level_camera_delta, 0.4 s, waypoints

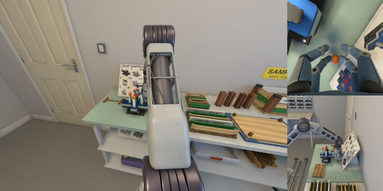R 15 474 742, -9 100 1, -31 -4 95, 29, tips 19 -23 146, 18 23 147, -18 17 150, -18 -17 150. Base. Head -52 31. Camera 511, 0 51 86, 100 0 0

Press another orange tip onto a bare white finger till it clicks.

R536492472499523553499t500501500i500500500m500489497r500510498 B500500500
